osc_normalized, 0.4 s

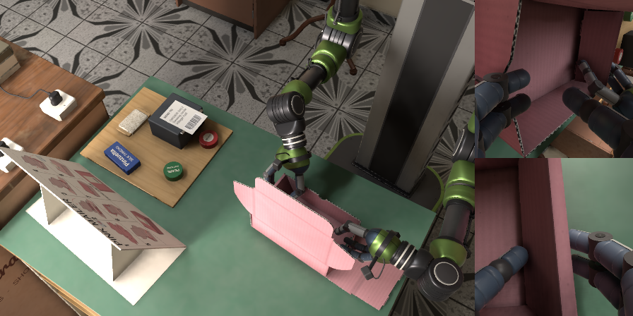R 516 -106 834, 54 0 -84, 0 -100 0, 31, tips 0 -30 146, 12 17 147, -12 17 147. L 543 105 892, 1 -79 -61, -1 -61 79, 26, tips 0 16 145, 12 -28 150, -12 -27 150. Base. Camera 1061 255 1989, -41 -37 -83, -63 78 -4

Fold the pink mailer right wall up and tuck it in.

[-0.002, 0.000, 0.001, 0.000, 0.000, 0.000, 1.00, 0.000, 0.169, -0.069, 0.000, -0.106, -0.054, 0.000, -0.101, -0.048, -0.004, 0.001, 0.059, 0.000, 0.000, 0.000, 0.68, 0.000, 0.000, 0.000, 0.000, 0.111, -0.021, 0.000, 0.107, -0.020, 0.000, 0.000, 0.000]
